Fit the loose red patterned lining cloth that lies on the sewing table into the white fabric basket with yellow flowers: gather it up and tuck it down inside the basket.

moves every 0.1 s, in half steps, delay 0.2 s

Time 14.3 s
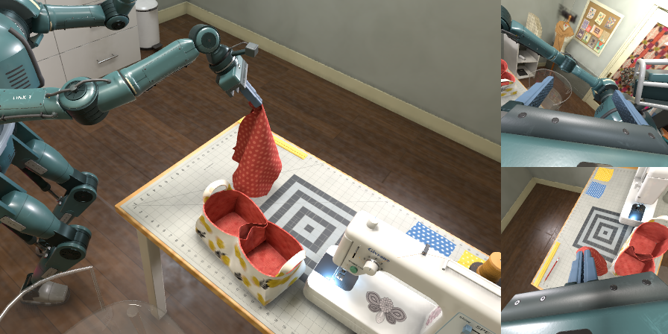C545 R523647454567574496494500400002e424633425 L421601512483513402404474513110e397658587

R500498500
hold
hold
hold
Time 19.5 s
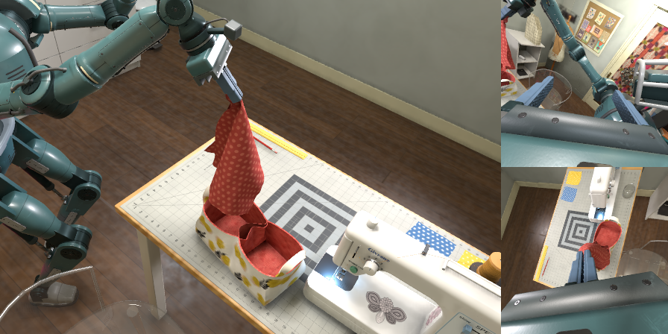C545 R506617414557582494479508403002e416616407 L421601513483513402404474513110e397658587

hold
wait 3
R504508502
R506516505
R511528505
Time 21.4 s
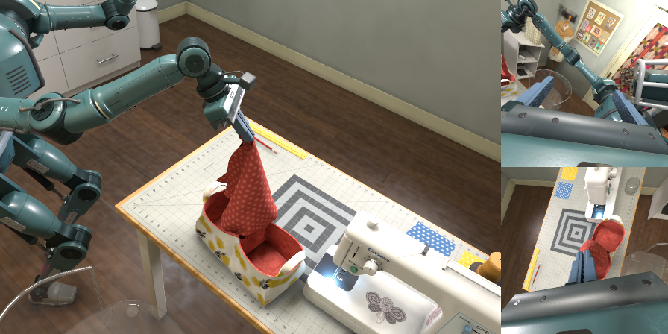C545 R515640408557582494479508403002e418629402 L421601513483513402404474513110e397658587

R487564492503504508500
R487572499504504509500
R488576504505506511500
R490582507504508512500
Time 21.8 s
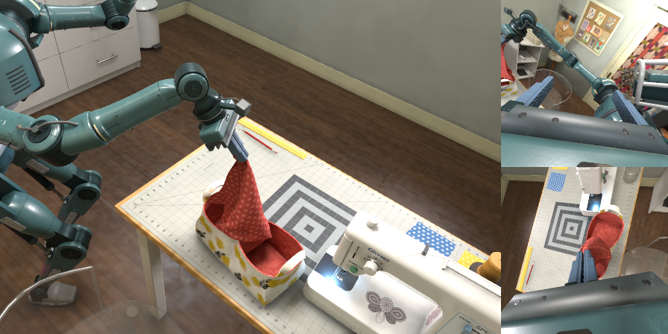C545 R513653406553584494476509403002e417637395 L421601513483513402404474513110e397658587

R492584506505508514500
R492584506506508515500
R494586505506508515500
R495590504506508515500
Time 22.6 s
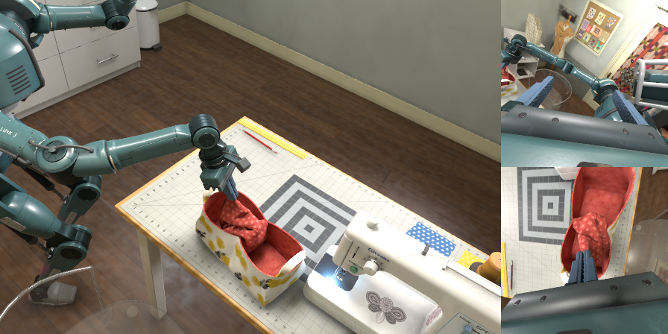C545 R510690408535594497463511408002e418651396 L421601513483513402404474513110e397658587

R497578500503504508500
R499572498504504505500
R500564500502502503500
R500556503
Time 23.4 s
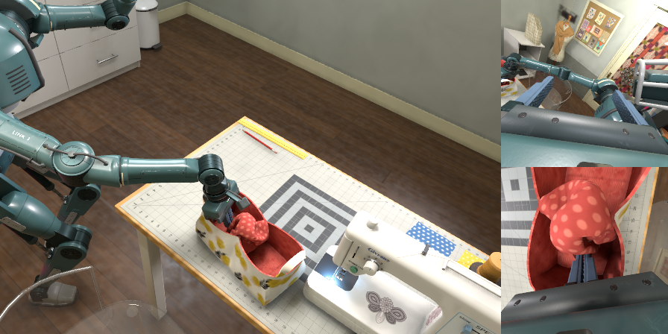C545 R510719408527596498458510410002e420662404 L421601513483513402404474513110e397658587

R500504500
hold
hold
hold
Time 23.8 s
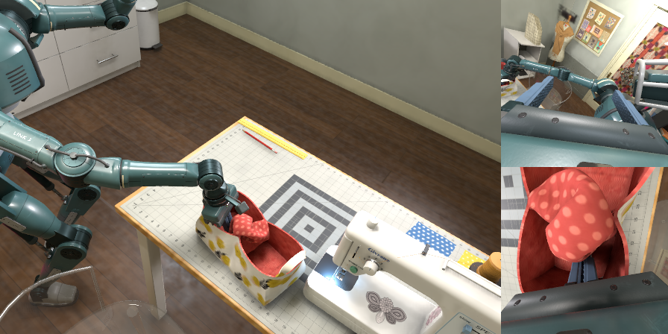C545 R509722408527596498458510410002e420664405 L421601513483513402404474513110e397658587

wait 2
R500484500
R500464500
R500444497
R502430496499500498500
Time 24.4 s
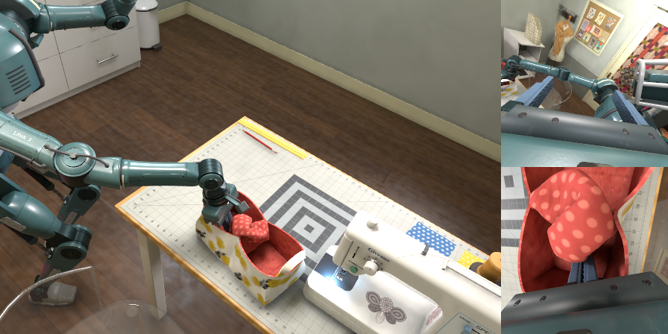C545 R510719408527596498458510410002e420662404 L421601513483513402404474513110e397658587

R508414494494498492500
R512404489491496484500
R514398485488494477500e481478457
R518400480486492471500
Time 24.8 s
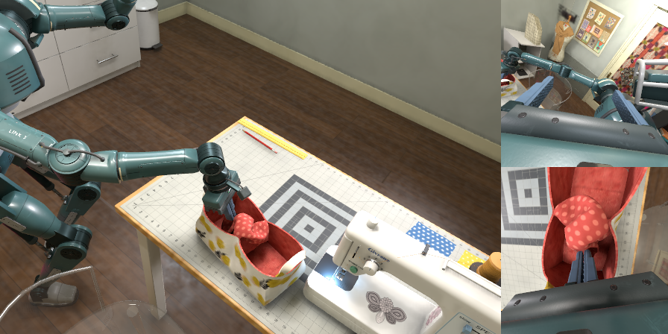C545 R510706407530595497459510409002e419657401 L421601513483513402404474513110e397658587

R525400477484492467500
R531404471484492467500
R538412460484492467500
R545424450485492469500
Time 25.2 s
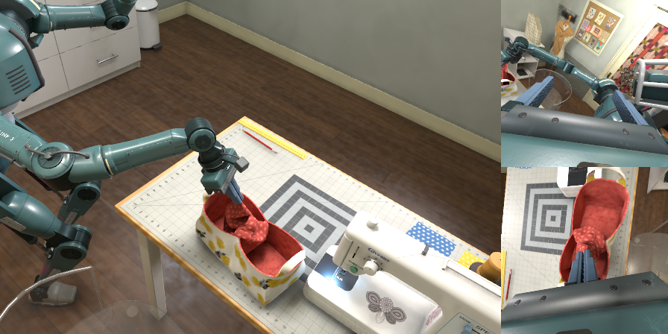C545 R514684403549587489466508406002e416652392 L421601513483513402404474513110e397658587

R552438443485492472500
R556448437486492473500
R551462444489494478500
R544476451491496484500
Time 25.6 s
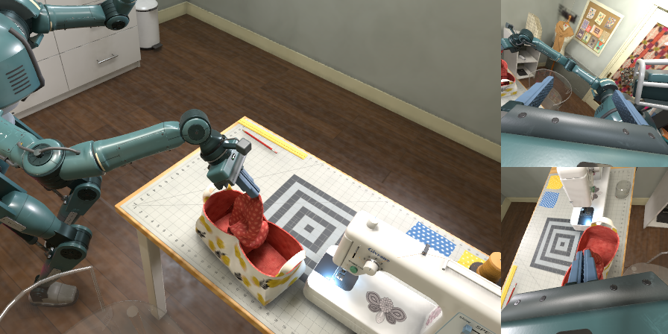C545 R523667393567572483473503404002e415648390 L421601513483513402404474513110e397658587

R535486460496498491500
R527492468
R514496485499500498500
R505498496
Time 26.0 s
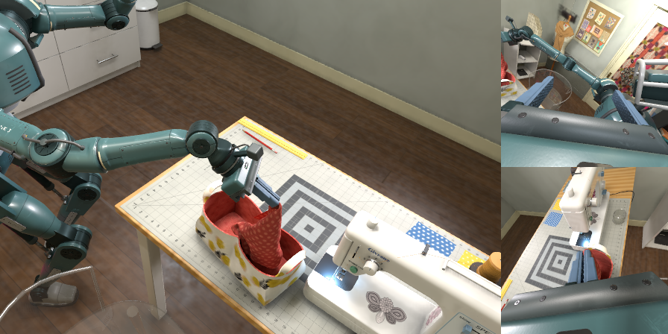C545 R533661382576562482477500403002e418644395 L421601513483513402404474513110e397658587

hold
hold
hold
hold
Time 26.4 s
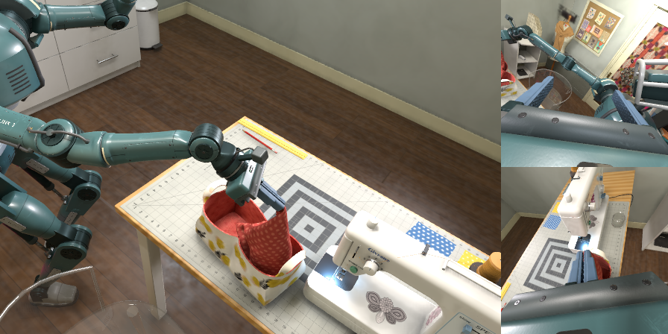C545 R534660380577562482477500403002e419642399 L421601513483513402404474513110e397658587

hold
hold
hold
hold
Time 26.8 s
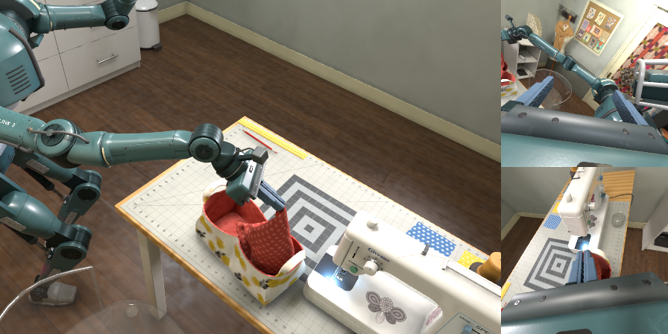C545 R534661380576562482477500403002e419642399 L421601513483513402404474513110e397658587

hold
hold
hold
hold
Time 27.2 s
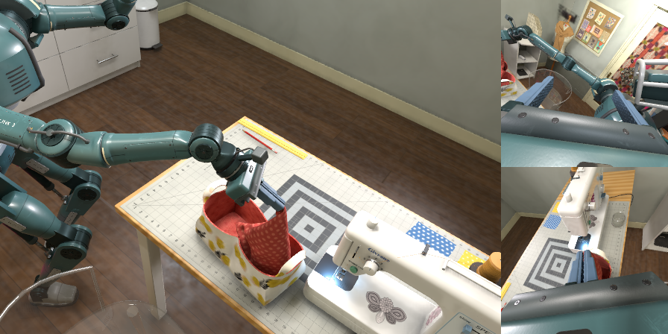C545 R534661380576562482477500403002e419642399 L421601513483513402404474513110e397658587

hold
hold
hold
hold
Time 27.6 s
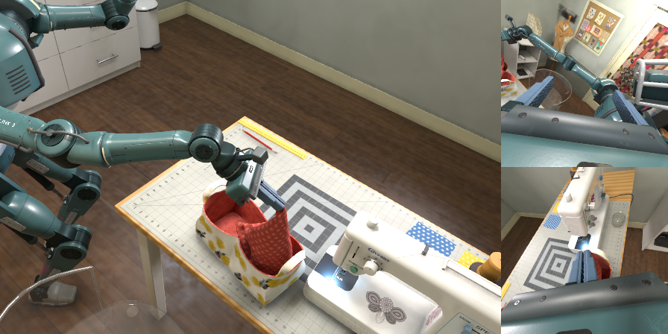C545 R534661380576562482477500403002e419642399 L421601513483513402404474513110e397658587

R500502500
R500514500
R500530500
R500548500
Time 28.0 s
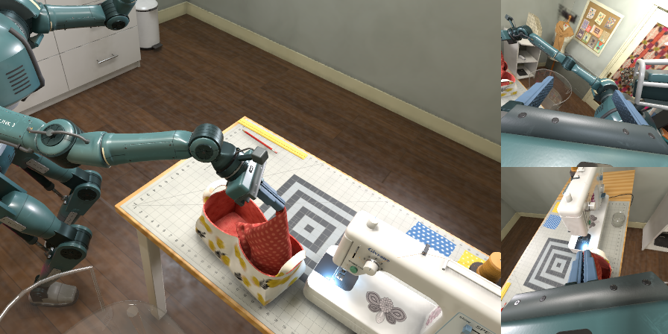C545 R534661380576562482477500403002e419642399 L421601513483513402404474513110e397658587

R498564501
R498574501
R498574501498498501500
R498574501494492502500
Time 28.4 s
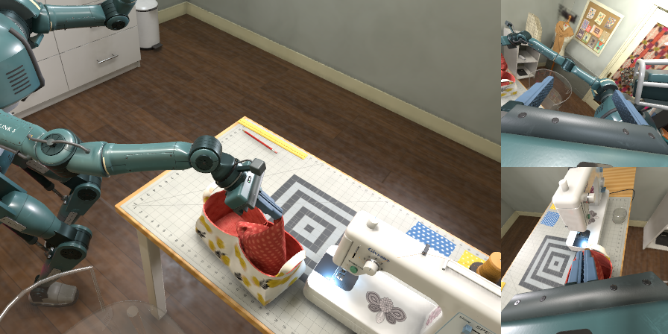C545 R534670380576562481476500403002e418648396 L421601513483513402404474513110e397658587

R497576502491486504500
R496576505486482505500
R496574508485480506500
R496574508485480506500
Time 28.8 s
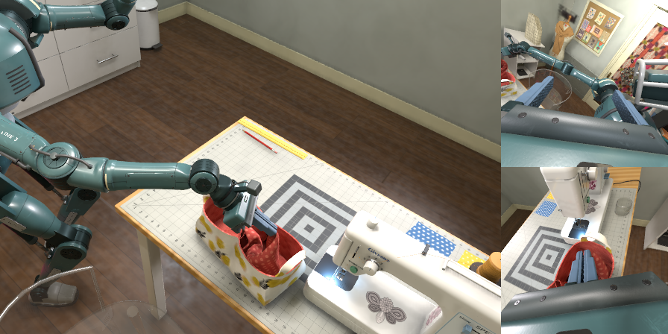C545 R534687380576562483482495402002e417656395 L421601513483513402404474513110e397658587

R493570507486482505500
R493558507490486503500
R495548506492490503500
R495540506497494502500
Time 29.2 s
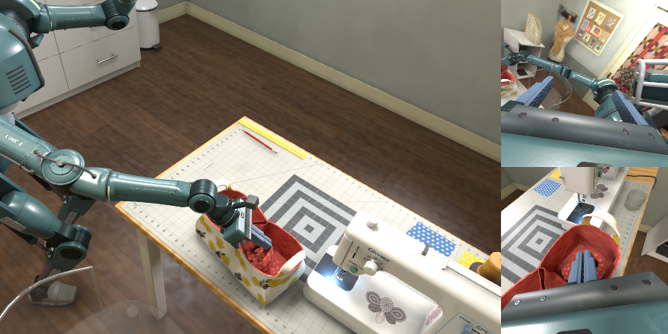C545 R533703382576564487497484401002e417662397 L421601513483513402404474513110e397658587

R496532505
R497518502
hold
hold
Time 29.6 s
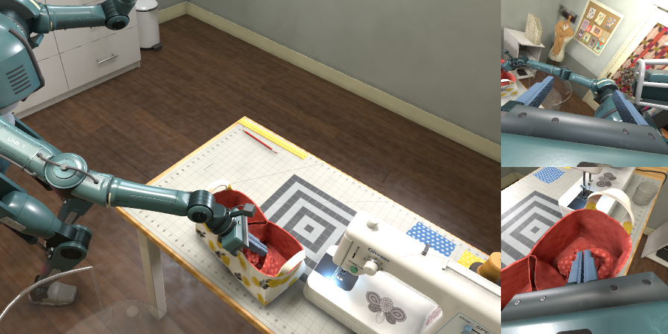C545 R532712383576565488502480402002e417666398 L421601513483513402404474513110e397658587

hold
R502498499500500500538
R500496500
R501496502
hold
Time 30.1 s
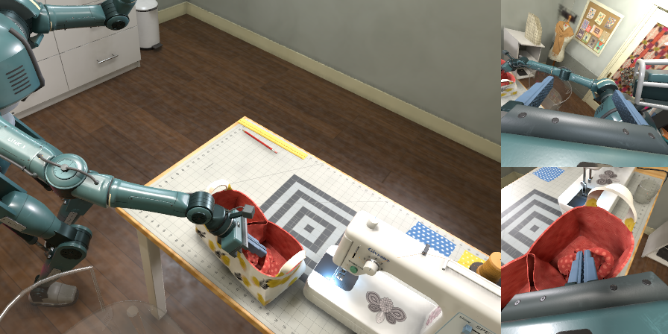C545 R532712383575565488502481402006e416666398 L421601513483513402404474513110e397658587

hold
R500498500
hold
R498494501
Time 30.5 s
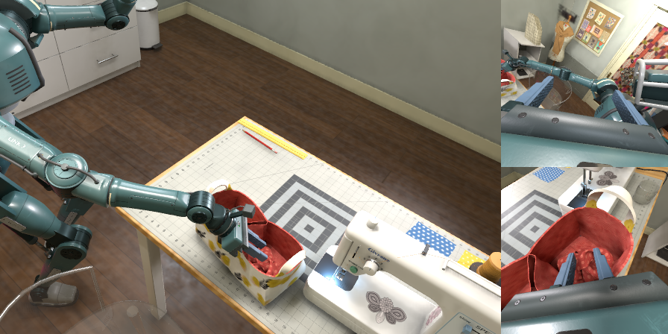C545 R532712383575565489502481402040e417666399 L421601513483513402404474513110e397658587

R496484501
R491470501
R484452502
R478436504
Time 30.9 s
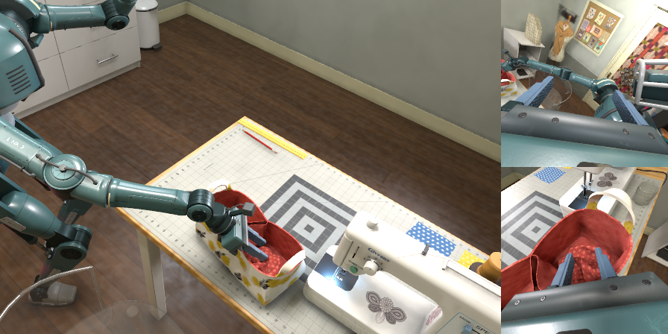C545 R532710383575565489502481402040e416666397 L421601513483513402404474513110e397658587

R469426505504504505500
R460420509507510510500
R451422511511516515500
R447426511516518518500
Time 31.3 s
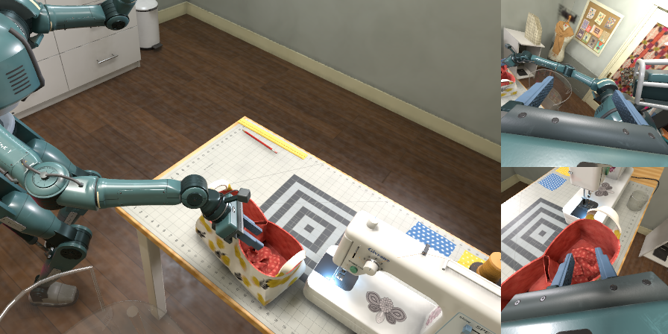C545 R526695384574566488500482402040e410660384 L421601513483513402404474513110e397658587

R442432512517520520500
R438438513517520520500
R438442513516520518500
R441446513514516517500
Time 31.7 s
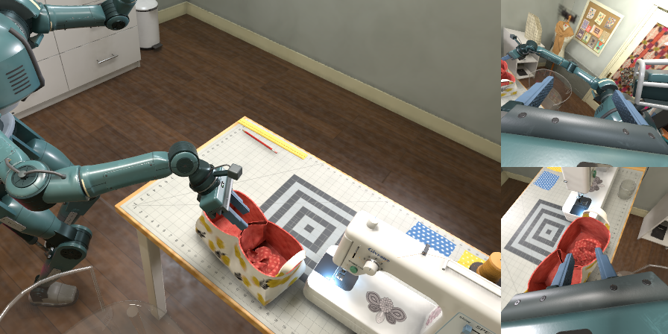C545 R514680387563576486487492401040e407653379 L421601513483513402404474513110e397658587

R454460511509512513500
R469472508506508508500
R484486505
hold
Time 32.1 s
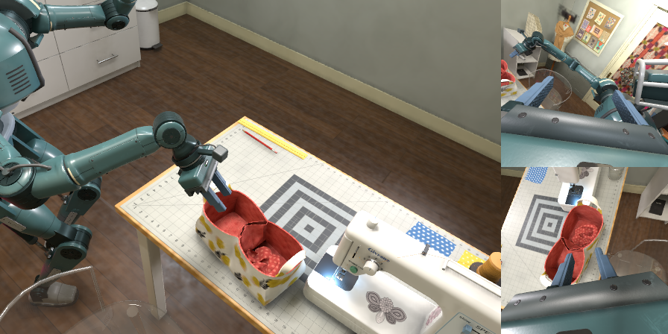C545 R502670390554583487477499403040e405649376 L421601513483513402404474513110e397658587

hold
hold
hold
hold
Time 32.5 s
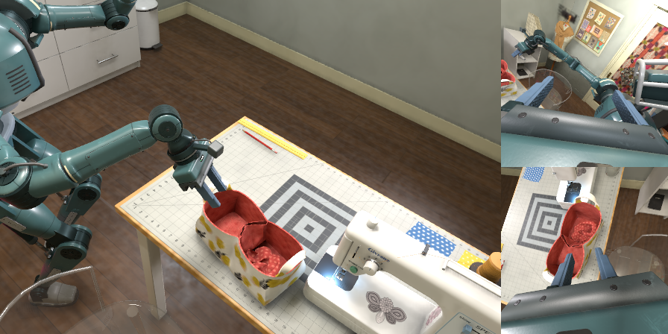C545 R501669390553584487476500403040e405649376 L421601513483513402404474513110e397658587

hold
hold
hold
hold
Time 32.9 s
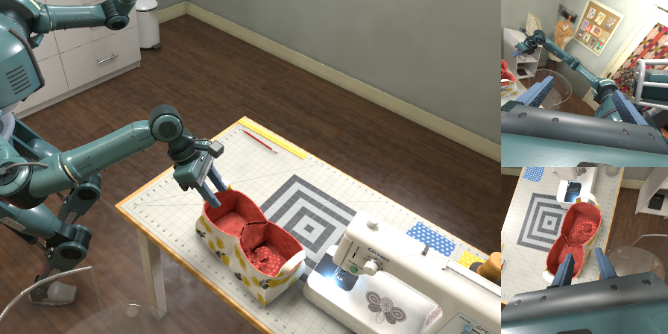C545 R501669390553584487476500403040e405649376 L421601513483513402404474513110e397658587

hold
hold
hold
hold
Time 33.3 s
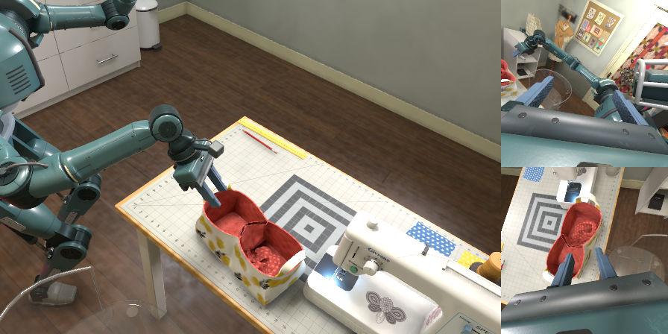C545 R501669390553584487476500403040e405649376 L421601513483513402404474513110e397658587

done
